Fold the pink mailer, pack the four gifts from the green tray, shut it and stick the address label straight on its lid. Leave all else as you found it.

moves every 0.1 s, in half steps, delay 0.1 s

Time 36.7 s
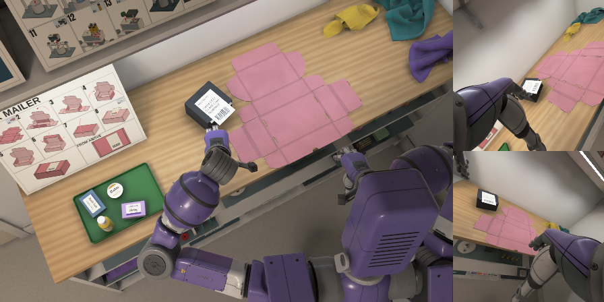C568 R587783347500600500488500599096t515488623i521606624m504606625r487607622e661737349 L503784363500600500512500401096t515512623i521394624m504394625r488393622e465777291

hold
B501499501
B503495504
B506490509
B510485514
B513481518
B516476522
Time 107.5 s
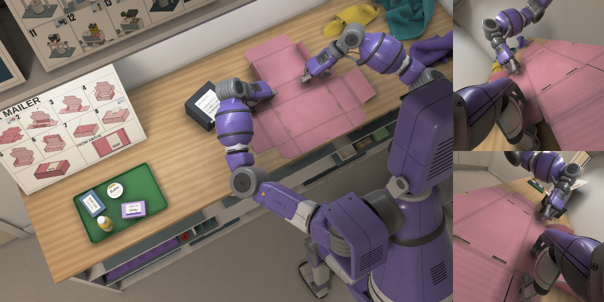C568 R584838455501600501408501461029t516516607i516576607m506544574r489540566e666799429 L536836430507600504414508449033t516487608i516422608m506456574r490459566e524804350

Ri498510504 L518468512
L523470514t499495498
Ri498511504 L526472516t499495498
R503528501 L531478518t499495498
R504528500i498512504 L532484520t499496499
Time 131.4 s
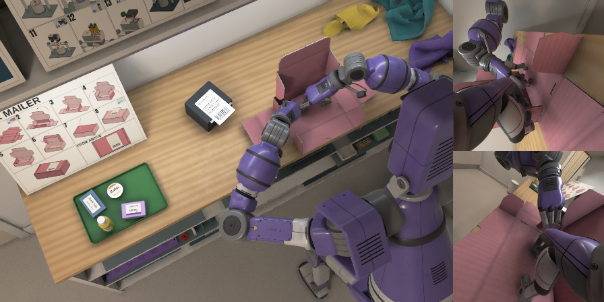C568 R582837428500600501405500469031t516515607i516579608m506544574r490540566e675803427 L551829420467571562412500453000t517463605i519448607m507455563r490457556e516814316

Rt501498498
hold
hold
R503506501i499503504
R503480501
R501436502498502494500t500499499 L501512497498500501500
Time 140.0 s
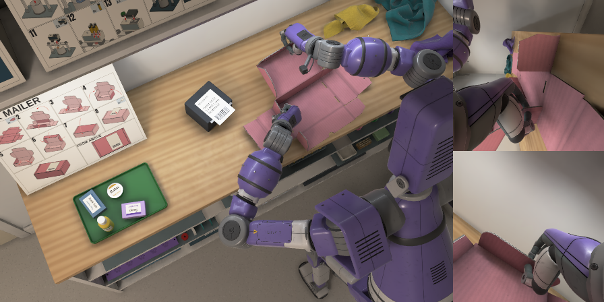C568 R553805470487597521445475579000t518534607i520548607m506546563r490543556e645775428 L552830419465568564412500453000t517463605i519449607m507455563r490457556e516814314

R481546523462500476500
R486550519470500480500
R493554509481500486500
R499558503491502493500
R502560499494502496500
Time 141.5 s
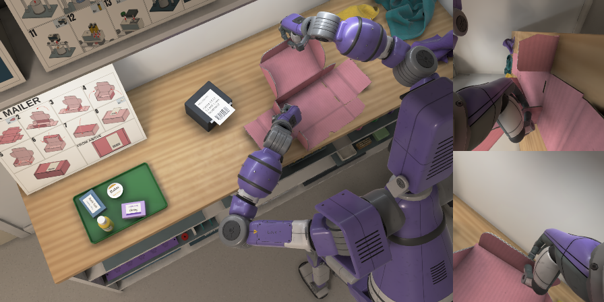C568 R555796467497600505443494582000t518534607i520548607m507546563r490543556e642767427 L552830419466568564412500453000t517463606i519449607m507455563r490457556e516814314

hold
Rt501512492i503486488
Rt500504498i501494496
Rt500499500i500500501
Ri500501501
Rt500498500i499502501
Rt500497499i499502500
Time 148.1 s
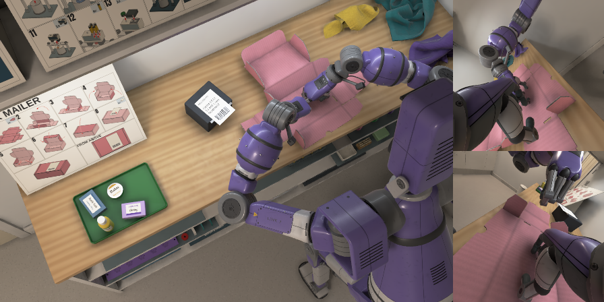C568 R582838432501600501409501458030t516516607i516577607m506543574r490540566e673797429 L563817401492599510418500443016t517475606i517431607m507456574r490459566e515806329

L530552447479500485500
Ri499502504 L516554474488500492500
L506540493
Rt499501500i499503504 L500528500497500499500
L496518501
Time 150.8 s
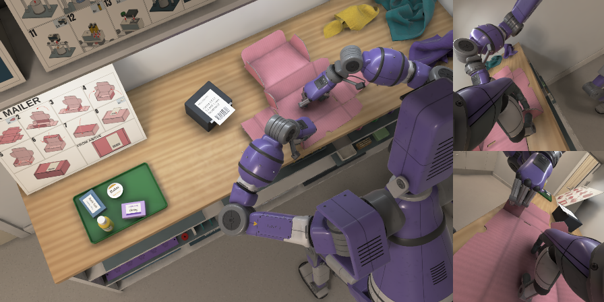C568 R582838432501600501410501457029t516517607i516577607m506543574r490540566e673797429 L568829393500600500418500443000t517465607i519445608m507456574r490459566e516811323

Lt501498498i501503498m500500499
Ri498507504 Lt502492494i502507494m500500497r500500498
L499500507t502485490i503512490r500500497
Rt501497501i498507505 L498492516499500498500t502483489i503514489m500500497
L494486524t502483490i503515490m500500497r500500497
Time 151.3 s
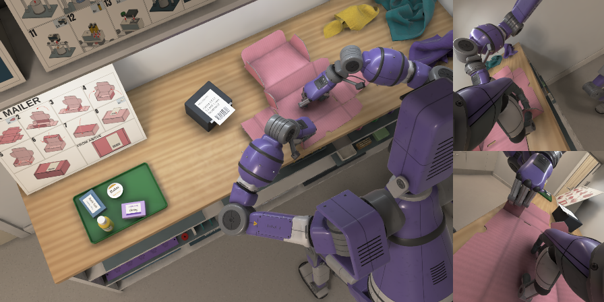C568 R582838432500600501410501457029t516517607i516577607m506543574r490540566e673797429 L568829393500600500418500443000t518463605i520449606m507455572r490459563e516811324

Rt501496501 L488486529t502482489i503515490m500500497r500500497
Ri498508504 L481488533m500500497
L476490538m500500497r500499497
Rt501496500 L474494538
L474502538t501481488m500500497r500499497
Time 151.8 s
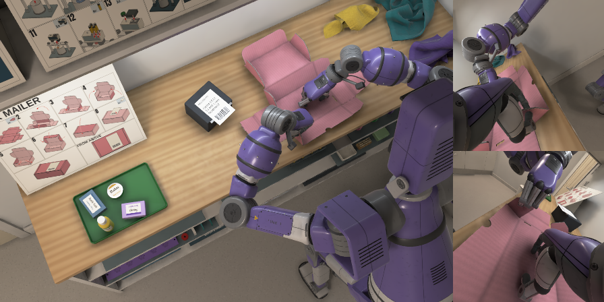C568 R581837432500600501409501458029t516517607i516578608m506543574r490540566e673797429 L564825400501600500417500444000t519463606i520449607m507454568r490459559e517810330

L474508538
L474516538
R504518499i498508504 L475522534m500500498r500499499
R504498499 L478526530
R504464499e499472507 L484526524
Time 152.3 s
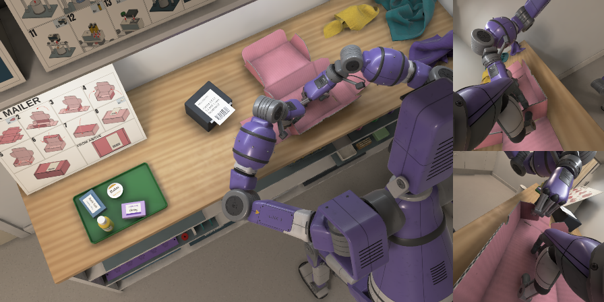C568 R582837432501600501409501458032t517514608i516579608m506543574r490540566e673797429 L558827409501600500418500443000t519463606i520449607m507454565r490457556e518810334

R500420500t500501499 L486524519m500501498
R500388506499508496500t499502499i501496497 L492520512
R504388516492524490500t499502499i501493496 L496514506
R507408529487542484500i501494497
R512434540480560478500t500501500
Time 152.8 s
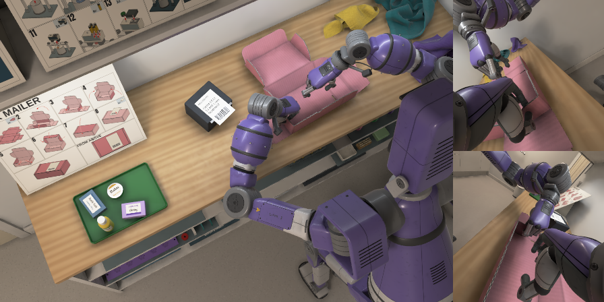C568 R583814434506600497405505469031t516516607i516580608m506543574r490540566e671783432 L556831412501600500418500443000t518463606i520449607m507455563r490457556e519811335

R513458549477570475500e488454503
R514472552476574473500e492454501
R516478552476574473500e487462501 Le497498497
R518480551476574473500
R518480551478574472500
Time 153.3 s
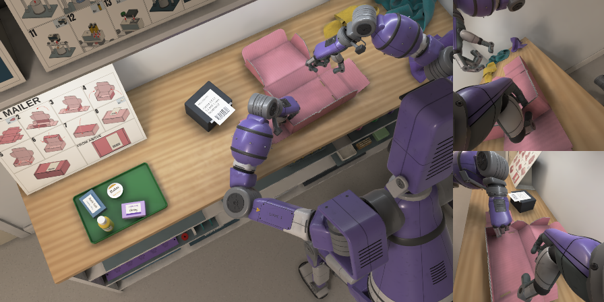C568 R587804446518592466409529529030t516516607i516578608m506543574r490540566e667772432 L556831412500600500418500443000t518463606i520449607m507455563r490457556e519810335

R518482551478574472500
R519484546479568474500
R514488535484554481500
R510490524488538487500
R504496511495518493500
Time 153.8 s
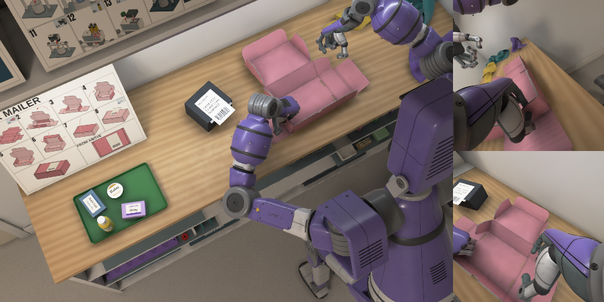C568 R592799456509580441447554566030t516516607i516578608m506543574r490540566e661767431 L556831412500600500418500443000t518463606i520449607m507455563r490457556e519810335

hold
hold
hold
Rt500497503i500505502m500501503
Rt501484511i500521506m499508519r500501513
Rt501469511i503538503m497540539r498521540
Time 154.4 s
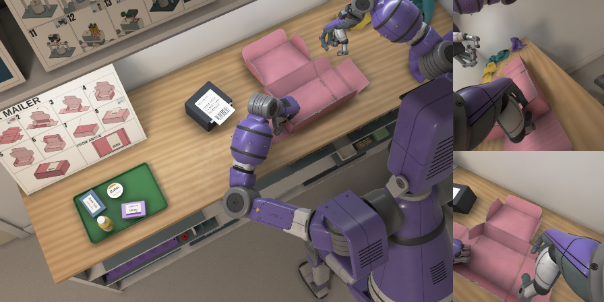C568 R592798457508579440451556567033t516514609i516582610m506544577r490540567e661767431 L556831412500600500418500443000t518463606i520449607m507455563r490457556e519810335

Rt500458500i505543496m495573532r496564545
Rt497464490i505529493m496570514r497583524
Rt498479488m502547495r500563501
Rm503521493
Rt500497496r501513493
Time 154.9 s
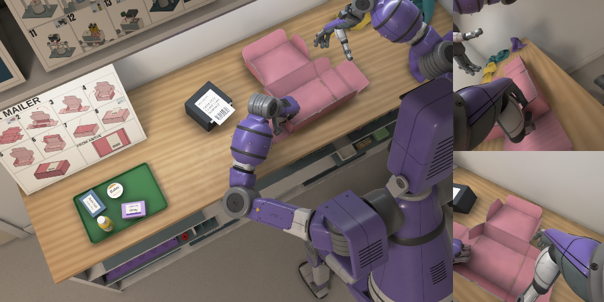C568 R592798457508579440451556567096t515465609i521629607m502624611r487622610e661767431 L556831412500600500418500443000t518463606i520449607m507455563r490457556e519810335

R499502503
R501518502t500499499i500501500 L500512500
R503536501500502500500r500501499e512510504 L500516500
R503556503500504500500
R503568503500504500500 L499516498
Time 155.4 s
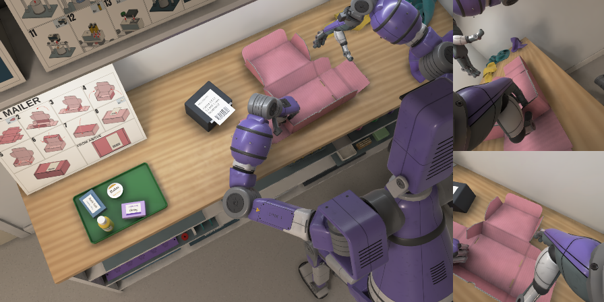C568 R592803457507579440452556568096t515464606i521630607m504630608r487631604e663769432 L556831412500600501418501443000t518463605i520449606m507455563r490457556e519810335

R501568504
R501554502500502500500
R500538500
R500528500 L500516500
R499520492
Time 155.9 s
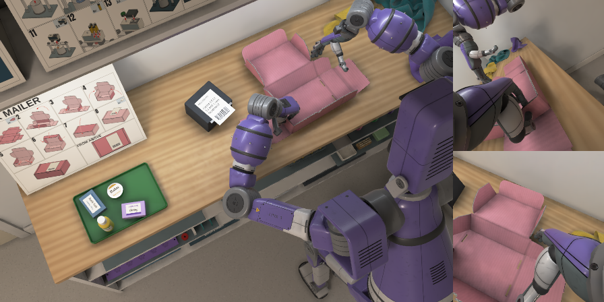C568 R593818457506579440453556569096t515464606i521630607m504630608r487631604e666776432 L556831412500600501418501443000t518463605i520449606m507455563r490457556e519810335

R501518482
R501512480505502502500
R499504481510502504500
R501498480514504507500
R506498478518506508500
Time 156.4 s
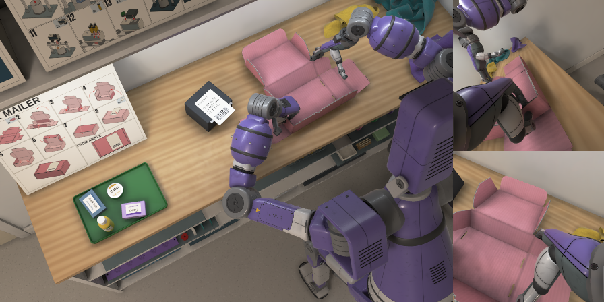C568 R593821453504583444453551572096t515463606i520631607m504630608r487631604e673778432 L556831412500600500418501443000t518463605i520449606m507455563r490457556e519810335

R510502477521506509500i501499500
R511504474522506511500
R509506475522506511500i501498501e548498491
R507506475521504509500
R508508477519504510500
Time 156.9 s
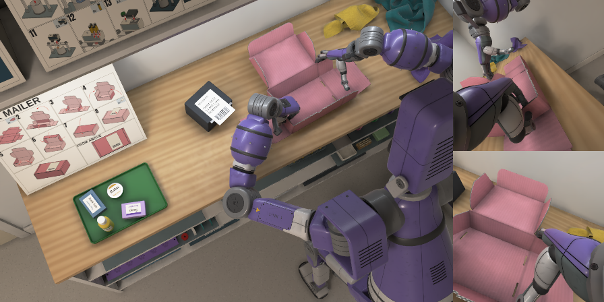C568 R595821447493592462454531583096t515463606i521631606m504630608r487631604e685778430 L556831412500600500418501443000t518463605i520449606m507455563r490457556e519810335

R506512478516504509500i501497502
R505512481516504509500
R504514483518504508500i502497502
R501518487518504508500i502497502
R498518490521504509500
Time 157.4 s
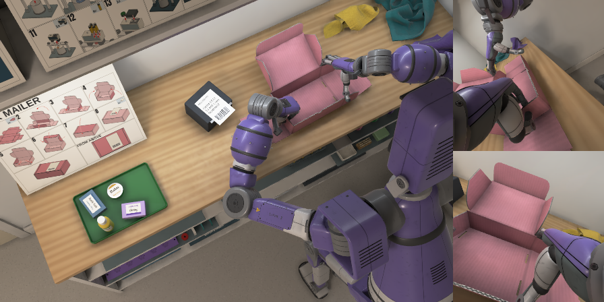C568 R597824443483596479457512589096t515463606i520630606m504630608r487631604e692781429 L556831412500600501418501443000t518463605i520449606m507455563r490457556e519810335

R495520493521504509500
R495520498521504509500i502497503
R496520500515502505500
Ri502498502
Rt499501501
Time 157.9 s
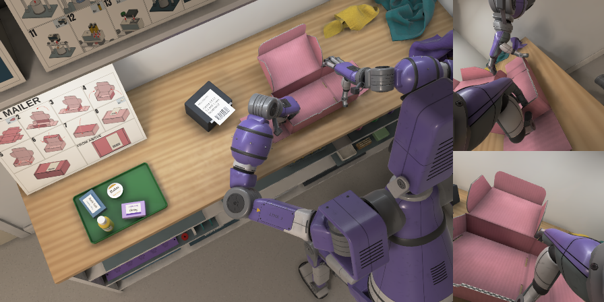C568 R596825442476597493459496591096t516463606i521629608m504630608r487631604e694783428 L556831412500600501418501443000t518463605i520449606m507455563r490457556e519810335

Ri502499501
hold
R498524494507504501500
R501524491i503498501
R501526491504504500500
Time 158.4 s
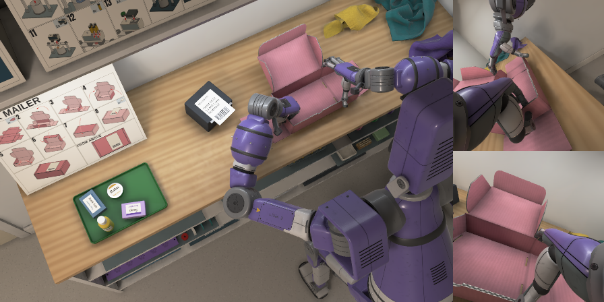C568 R597825441476597493460496592096t516463606i521631606m504631608r487631604e694783428 L556831412500600501418501443000t518463605i520449606m507455563r490457556e519810335

R500522496504506500500
hold
R498516501t499501500i500495503r500499501
Rm499499500
hold
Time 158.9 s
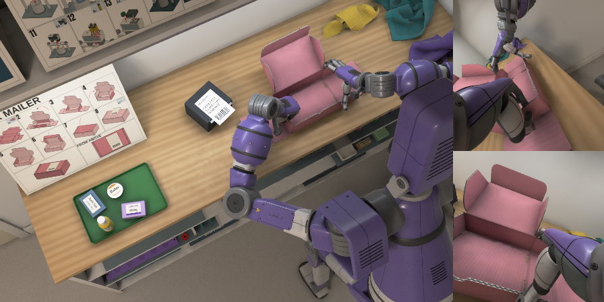C568 R597826440475597496463494593096t515463605i523631606m504631608r488632604e694784428 L556831412500600501418501443000t518463605i520449606m507455563r490457556e519810335

Ri500495503r500498501
Ri499495504 Lt500485491i502512492
Rt499502502m500499501 Lt500494497i501505497
Ri499495504 Lt500501500i499500500
Li500499500
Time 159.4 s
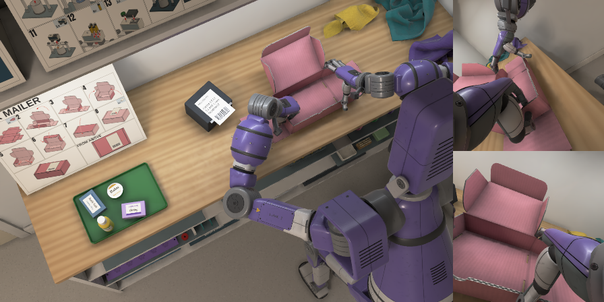C568 R597826440475597496463494593096t515463606i522630606m504630608r488630604e694784428 L556831412500600500418500443000t518463605i520449606m507455563r490457556e519810335

Ri499495504r499499501 Lt501502500i500498500
Lt500503501i500497500
Rt500501501 Lt500506501i499494501m500501502r500500501
Lt499511501i498487501m500501504r500502505
Rr500500501 Lt499510500i498485501m500502510r500503506
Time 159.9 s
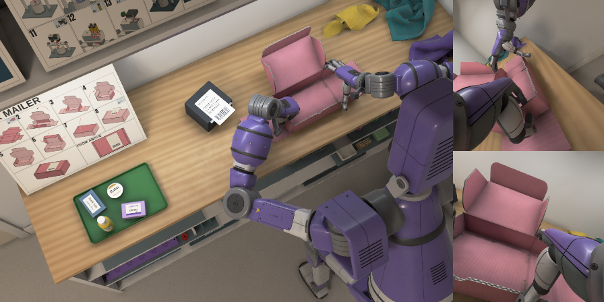C568 R597826440475597496463494593096t515464606i521630607m504630608r487630605e694784428 L556832412500600500418500443008t518471606i519441607m507455562r490458558e519810335

Ri499495503 Lt499506500m500503511r500502507
Lm499500513r500501505
Lm499499512
Rr501499500 L501512497m499497511
L501502497m500496512r500500501
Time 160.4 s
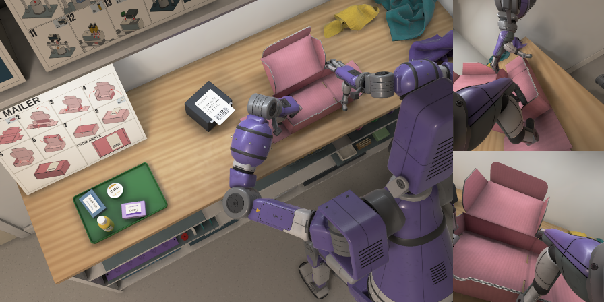C568 R597826440475597496462494593096t515464606i521629607m504630608r487631605e694784428 L556831412500600501418501443017t517477606i517430607m506458571r490460565e519810335

L502490499m500497511
L504468500m500497510
Rr500499500 L498442501m500499503
L481420506503504497500m500500498
Ri500496502 L463408510505508491500m500501496
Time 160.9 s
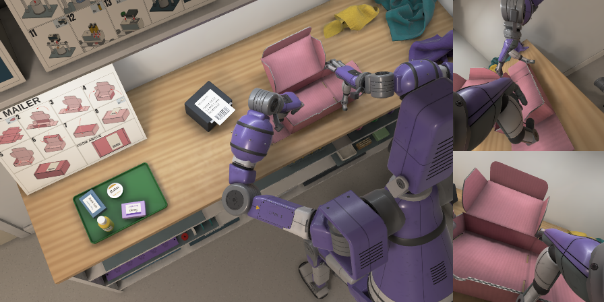C568 R597827440475597496462494593096t515464606i521629607m504630609r488631604e694784428 L555819412501600501417501444019t517477606i517430607m506455582r490460566e518805338

L461418511505510491500m500501496
Ri500497502 L470440510502508495500
L481464507500504496500m500501498
L493488503m500501498
L498500501500500500500m500500498
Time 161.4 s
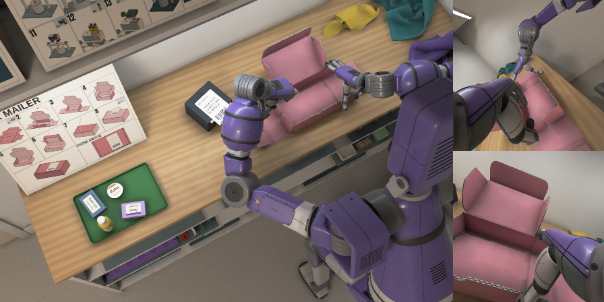C568 R597827440475597495462495593096t515464606i521629607m504630609r488631604e694784428 L548805414507600503414507449018t517477606i517430607m506457577r490460566e517798342

Rt499501500 Lm500500498
hold
Rr500500501 Lt500501504i499497506m500500502
Ri499497502 Lt501509513i500487515m499496520
Lt500522518i501474517m499479540
Rt500502502 Lt499531512i504473510m500447544
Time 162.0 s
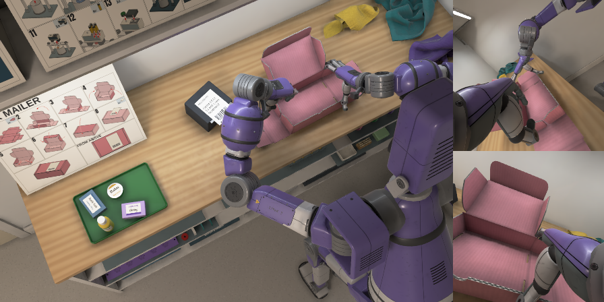C568 R597827440475597496462495593096t515463605i521630607m504630609r488631604e694784428 L548805414506600503414507449029t518482615i517420619m505456588r490460566e517798342

Lt500525504i506481502m501448528
Rr500499500 Lt498513499i504492499m501460509
Lt498505499i503496499m501482500
hold
Rt500502501
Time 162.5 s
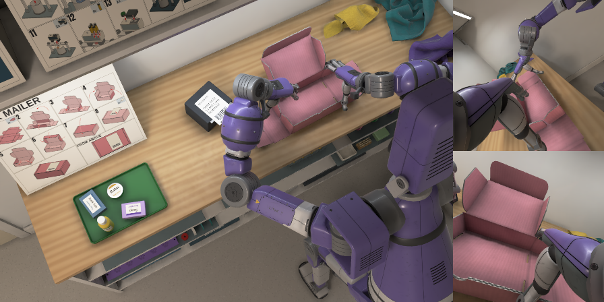C568 R597827440475597496462495593096t515464606i521630607m504630609r488631604e694784428 L548805414506600503414507449096t515511623i523396625m506395625r490460566e517798342

Lm500499500
Ri500497503 L496504501t500498501i500502501m500503501
Rr500499501 L478512489502500495500t500493501i500508501m500509500
L455524473506500489500t500488501i500511501m500512500
L428540455509500486500t500487501i501512500m500512500
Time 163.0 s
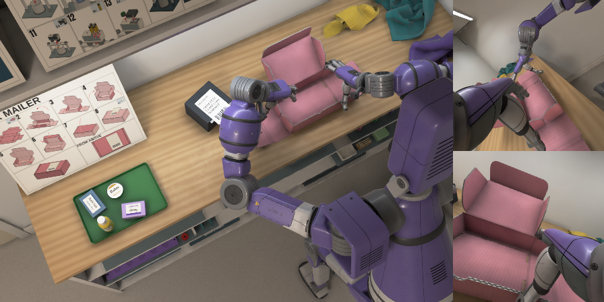C568 R597827440475597495462495592096t515463605i521630607m504630609r488631604e694784428 L544807411510599506415512449089t515506624i523402626m506402625r490460566e516800337

Rt500503502 L411552445512500480500i501511500m500512500
Ri499497502 L418568451510500481500i500512500m500512500
Rt500503503 L432586460507500486500t500497498i500512500m500512500
L461588479505500491500t500492499i500512500m500512500e504528455
L489574494t500490500i500506500m500505500
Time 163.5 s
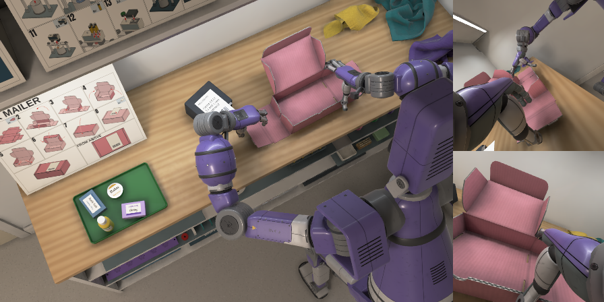C568 R597827440475597495462495593096t515464606i521630607m504630609r488631604e694784428 L526826400524596514418528451057t515493624i524421625m506421625r490460566e514809319

L501544502t500489500i500505500m500505500
Lt500499500i500502500m500501500
Ri500496502 Lt501489499i499508499m500508499r500500499
Lt502476495i499515497m500514496r500500497
Lt503464489i498519495m499518493
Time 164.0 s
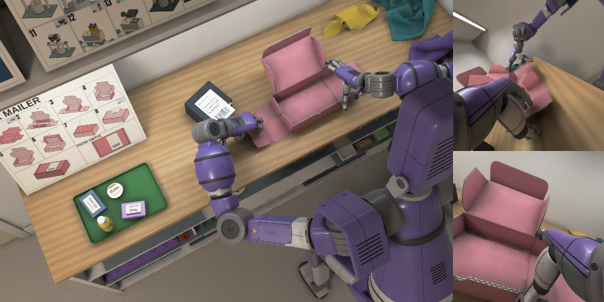C568 R597827440475597495462495592096t515464607i521630607m504630609r488631604e694784428 L527831400524596514418528451029t516476623i523432624m506432624r490460565e515811318

Ri500497502r500499500 L501502502t499504501i501495501m500495501r500500501
L509502507t498516504i501488503
Rt499502501 L520506513t498519504i501486502m501487504
L523500514t500507501i500496500m500496501
L518492512t500501500
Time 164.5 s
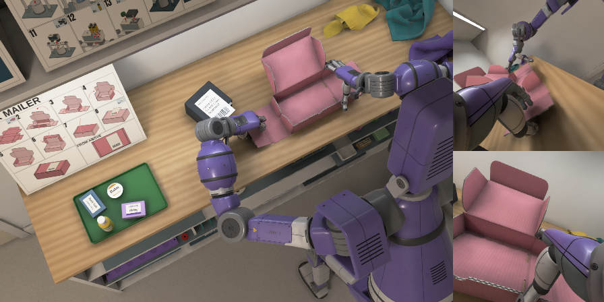C568 R597827440475597495462495593096t515464606i521630607m504630609r488631604e694784428 L530831402524596514418528451041t515482625i524425625m506426625r490460566e515812319

L518470512t500498500m500501500
Rr500499501 L518444512503500497500t500498500i500501500
L524434516504500494500
L530436520503500492500t500498499
L538442524501500493500t500498499
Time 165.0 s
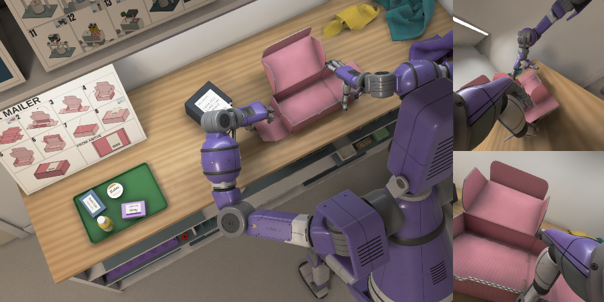C568 R597827440475597495463495593096t515464606i521630607m504630609r488631604e694784428 L536818406527595516419531451039t515481625i524427625m506427625r490460566e515809324

R499512503502500499500i500497502 L543446526502500495500
Rt500502502 L547454531t500497500
Rr500500501 L552462533
L555472534t501497500
L552482533t501497500
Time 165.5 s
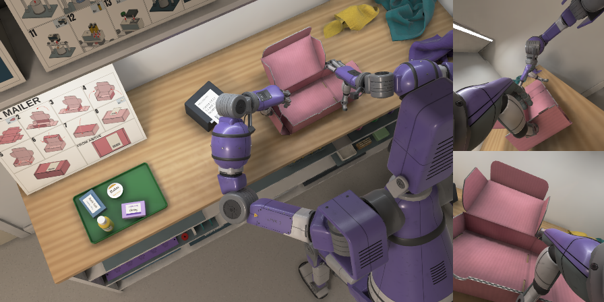C568 R597827440475597496462495592096t515464607i521630607m504630609r487631605e694784428 L549806414529594517419533451038t515480624i524427625m506427625r490460566e517807334

Rt500502501 L534490521
L512496508t500497500
Rr500499500
hold
L496504500i500501500m500502500
Rr500499500 L468512485t499500500i500504500m500505500e490498474
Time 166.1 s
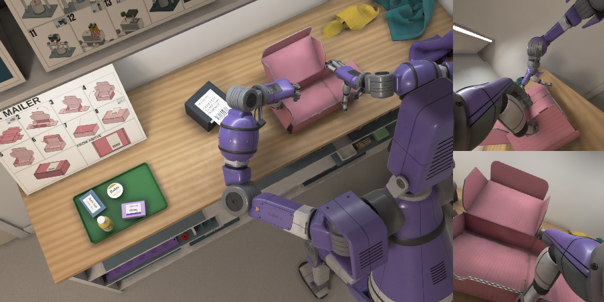C568 R597827440475597496462495592096t515463606i521630607m504630609r487631604e694784428 L554805416529594517419534452036t515478625i524427625m506427625r490460566e518806337

L436522465i500504500e481498454
Rt499503502 L422510456499500503500t500501500i500504500m500504500
L422494456496500506500t501492498m500502499
L419490453495500509500t501489498i500502499m500503499r500500498
L416500452494500507500t501489498i500502499m500503499
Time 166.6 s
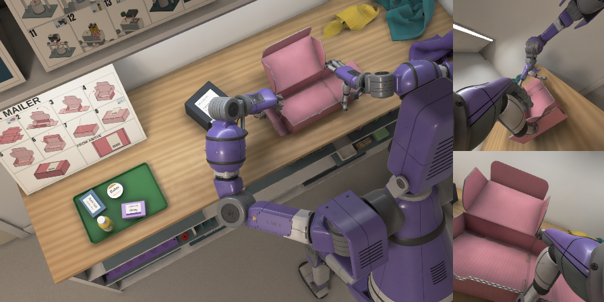C568 R597827440475597495462495592096t515463606i521630607m504630609r487631604e694784428 L537806406526595516418531451027t515475624i524432625m506433625r490460566e513803326

L431510461t500492499i500503499m500503499r500500497
L450516473499502503500t499504501i500498501m500499501r500500502
L470524484t500496499i500503500m500503499r500500501
Rr500500501 L484532491498500501500t499507502i500499501m500497501r500500503
L493540499
